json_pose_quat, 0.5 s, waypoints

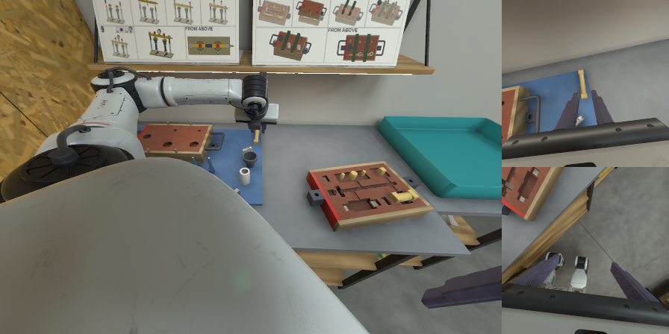R 346 -138 167, 0 0 -100, 0 -100 0, 128. L 484 492 105, 43 44 -79, 72 -69 0, 31. Base. Head 52 46. Camera 119 64 468, 43 55 -71, 79 -61 0
{"right": {"position": [0.346, -0.138, 0.167], "rotation": [0.001, -1.000, 0.000, 0.000], "gripper": 0.128}, "left": {"position": [0.484, 0.492, 0.105], "rotation": [0.125, -0.870, -0.370, -0.300], "gripper": 0.031}, "base": [0.000, 0.000, 0.000], "head": [0.914, 0.795]}

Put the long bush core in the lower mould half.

{"right": {"position": [0.346, -0.138, 0.166]}, "left": {"position": [0.481, 0.499, 0.104], "rotation": [0.131, -0.868, -0.376, -0.297]}}
